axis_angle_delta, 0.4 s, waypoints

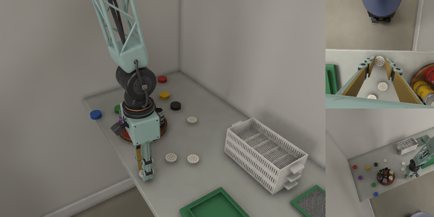R 645 -14 33, 0 0 -100, 12 99 0, 40. Camera 406 -578 694, 40 72 -57, 86 -50 -3

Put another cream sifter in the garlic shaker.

position: 0.2 0.8 2.6; rotation: -0.06 -1.00 0.01 0.1; gripper: 0.1
